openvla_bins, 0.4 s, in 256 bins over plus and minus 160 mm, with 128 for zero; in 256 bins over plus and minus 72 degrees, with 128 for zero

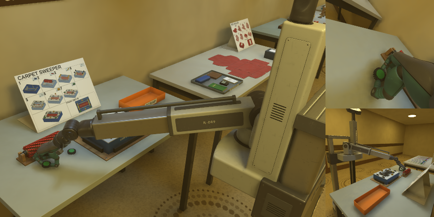R -507 251 1387, -12 87 48, -98 -17 7, 14, tips 17 23 105, 17 72 104, 7 33 70, -8 29 63, -17 31 56. Base. Camera 912, 8 -88 -48

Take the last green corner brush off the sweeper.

128 128 128 128 128 128 45 128 120 130 127 137 131 128 128 128 128 128 129 127 128 128 128 128 128
